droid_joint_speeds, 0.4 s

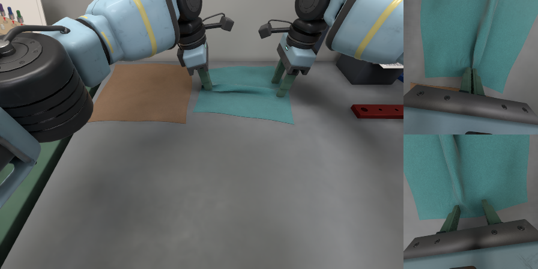R joints 127 24 -91 54 97 -89 -60, 678 -215 15, 1 10 -100, 100 -1 1, 50. L joints 127 -5 -94 29 110 -82 -58, 679 -17 19, 0 -30 -96, -100 2 -1, 2. Torso joints 312. Base. Head 0 50. Camera 220 0 348, 64 0 -77, 0 -100 0

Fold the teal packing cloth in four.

[0.00, 0.00, 0.00, 0.00, 0.00, 0.00, 0.00, 0.63, 0.00, 0.00, 0.00, -0.01, 0.00, 0.00, 0.00, 1.00, 0.000, 0.000, 0.000, 0.000, 0.00, 0.00]
